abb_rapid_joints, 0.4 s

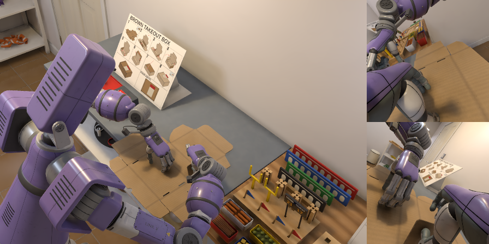R joints 61 42 -45 93 96 -50 -49, 520 -77 55, 14 36 -92, 32 87 39, 26, tips 16 19 107, 16 75 108, 6 44 74, -10 40 66. L joints 81 40 -78 104 84 -52 -21, 426 18 18, -8 -5 -100, -21 98 -3, 52, tips 15 -13 124, 21 -80 126, 4 -81 125, -12 -81 122. Torso joints 469. Base. Camera -172 -847 1272, 46 55 -69, 77 -63 1
T_ROB_R: MoveAbsJ [60.6,41.8,-45.1,92.6,95.8,-49.9,-49.1], vmax, fine, tool0;
T_ROB_R: g_MoveTo 25.6;
T_ROB_R: Set_thumb [16.4,19.0,106.6];
T_ROB_R: Set_index [16.5,75.3,107.6];
T_ROB_R: Set_middle [6.3,43.8,74.2];
T_ROB_R: Set_ring [-10.1,40.0,66.1];
T_ROB_L: MoveAbsJ [80.9,40.3,-78.2,103.8,83.7,-51.7,-21.2], vmax, fine, tool0;
T_ROB_L: g_MoveTo 52.4;
T_ROB_L: Set_thumb [14.9,-13.1,124.0];
T_ROB_L: Set_index [20.9,-80.4,125.6];
T_ROB_L: Set_middle [4.1,-80.5,125.4];
T_ROB_L: Set_ring [-12.4,-80.7,121.6];
Set_torso [469.3];
Set_base [0.0,0.0,0.0];

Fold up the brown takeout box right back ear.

T_ROB_R: MoveAbsJ [61.6,40.1,-46.7,92.0,93.4,-49.6,-47.0], vmax, fine, tool0;
T_ROB_R: g_MoveTo 25.2;
T_ROB_R: Set_thumb [16.5,18.8,106.3];
T_ROB_R: Set_index [16.5,75.2,107.6];
T_ROB_R: Set_middle [5.5,43.8,74.4];
T_ROB_R: Set_ring [-10.1,40.0,66.4];
T_ROB_L: MoveAbsJ [79.3,40.5,-78.2,102.6,84.8,-50.1,-24.0], vmax, fine, tool0;
T_ROB_L: g_MoveTo 37.3;
T_ROB_L: Set_thumb [12.9,-17.1,124.0];
T_ROB_L: Set_index [20.9,-80.6,125.6];
T_ROB_L: Set_middle [4.1,-81.0,125.3];
T_ROB_L: Set_ring [-12.4,-80.6,121.6];
Set_base [0.0,-0.1,0.0];
